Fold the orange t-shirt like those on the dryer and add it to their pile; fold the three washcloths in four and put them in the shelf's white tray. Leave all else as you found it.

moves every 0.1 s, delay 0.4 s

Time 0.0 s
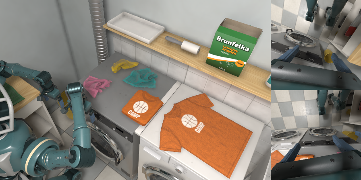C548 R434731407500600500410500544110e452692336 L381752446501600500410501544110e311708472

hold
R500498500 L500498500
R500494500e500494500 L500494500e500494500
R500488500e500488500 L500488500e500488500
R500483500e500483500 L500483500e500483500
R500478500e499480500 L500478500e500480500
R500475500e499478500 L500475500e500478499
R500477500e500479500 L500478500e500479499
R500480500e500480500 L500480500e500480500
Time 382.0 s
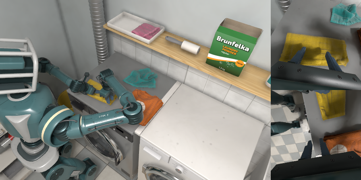C548 R463751450501600500551500586026e500688385 L434773495538573556582501443068e351729506

hold
hold
hold
hold
L500502500
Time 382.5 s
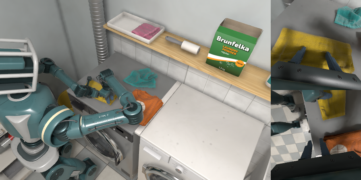C548 R463751450501600500551500586026e500688385 L437780496535570562587500450068e357728504

L500503500
L500504500
L500504500
L500504500
hold
hold
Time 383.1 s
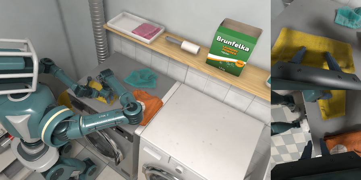C548 R463751450500600500551500586026e500688385 L437781497535570562587500450068e357729504

L500503500499500500497
hold
hold
L499504500500500500497
hold
L500503500499500501497
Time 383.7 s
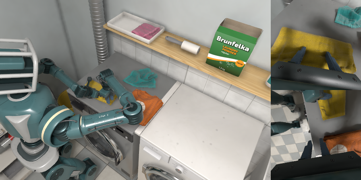C548 R463751450501600500552500586026e500688385 L437782497535570562587500450065e357729504

hold
L500504500499500500497
hold
L499503500499500500497
hold
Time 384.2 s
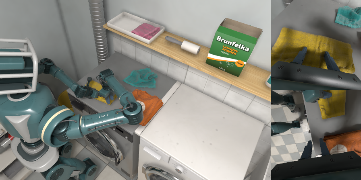C548 R463751450501600500552500586026e500688385 L437782497535570562587500450059e357729504

L500504500500500501497
hold
L499503499499500500497
hold
L499504500499500500497
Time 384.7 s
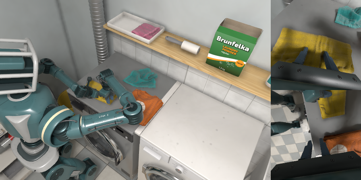C548 R463751450501600500551500586026e500688385 L437782497535570562587500451051e357729504

hold
L500504500499500501497
hold
L500504500499500500497
hold
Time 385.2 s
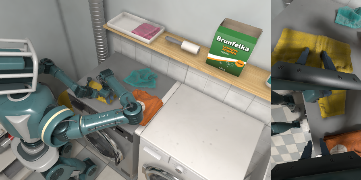C548 R463751450501600500551500586026e500688385 L437782497535570562587500451045e357729504

L499503500499500501497
hold
L500504500500501500497
hold
L499503500499500500497
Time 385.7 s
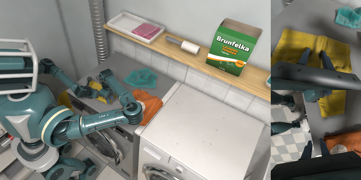C548 R463751450501600500551500586026e500688385 L437782497535570562587500451037e357729504

hold
L499504499499500501497
hold
L500504499499500501497
hold
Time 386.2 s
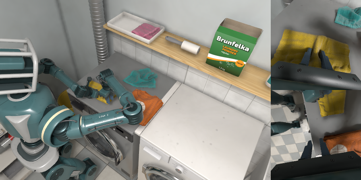C548 R463751450501600500551500586026e500688385 L437782497536570562587500450031e357729504

L499504500499500500497
hold
L499504500500500501497
hold
L500503500499500501497
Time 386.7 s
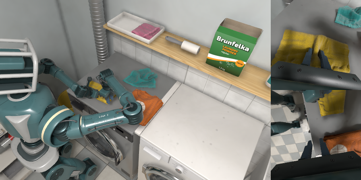C548 R463751450501600500551500586026e500688385 L437782497535570562587500451023e357729504

hold
L499504500499500500497
hold
L499504500499500501497
hold
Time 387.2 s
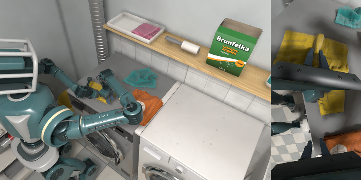C548 R463751450501600500551500586026e500688385 L437782497535570562587500451018e357729504

hold
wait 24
L500497500500500500495
L499493500e502490504
L499487500499500501496e505480507
L499479500e507473508
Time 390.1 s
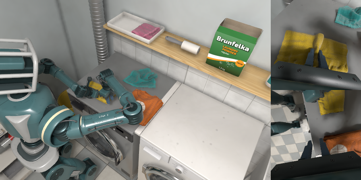C548 R463751450501600500551500586026e500688385 L437782497535570562587500451014e357729504

L500471500500501500500e505469509
L500467502500502500500
L501463504500502501497
L502462506500502501497
L503462508500502500497
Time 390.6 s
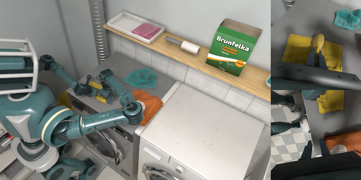C548 R463751450500600500552500586026e500688385 L437777497535571561587500451010e359722507

L503462509500502500500
L504463510500502500497
L504463511500502500500e493477505
L505464513500502500500
L506464514
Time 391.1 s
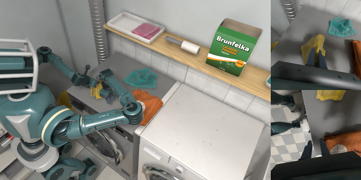C548 R463751450500600500551500586026e500688385 L438756499537571560585500447010e357709510

L506465516500501500500
L507466517500502500500
L508466518
L508467519501502499500
L509470519
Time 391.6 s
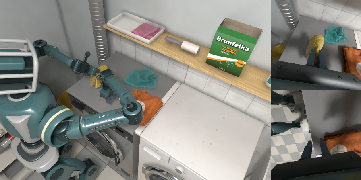C548 R463751450500600500551500586026e500688385 L440738505539571559583500445010e355698512

L509471520500502500500
L508475517
L506481514
L505486511
L503491508
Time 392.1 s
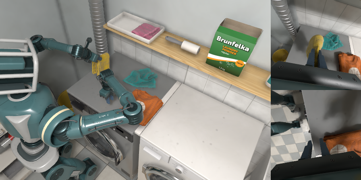C548 R463751450501600500552500586026e500688385 L444718516541571558582500443010e354690512

hold
hold
L500500500501501500500
hold
hold
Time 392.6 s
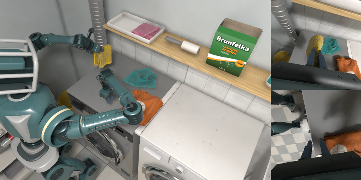C548 R463751450501600500552500586026e500688385 L447708523541571557581500442010e355686511

hold
hold
hold
hold
hold
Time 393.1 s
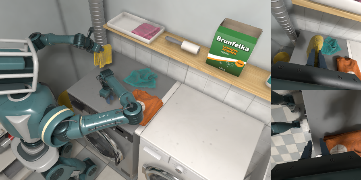C548 R463751450500600500551500586026e500688385 L447708523541571557581501441010e355686511

hold
hold
hold
hold
L497497503
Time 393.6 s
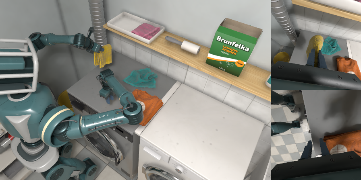C548 R463751450500600500551500586026e500688385 L447708523541571557581501441010e355686511

L492493507
L486487513e484493503
L482483517
L480479521
L481476523
L483474524
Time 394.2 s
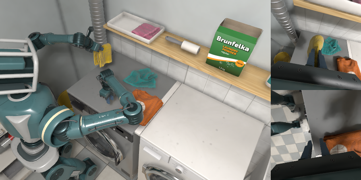C548 R463751450500600500551500586026e500688385 L446706525541571557581501441010e353686512

L485474523
L487471522500500499500
L488470521
L490468521
L493467521
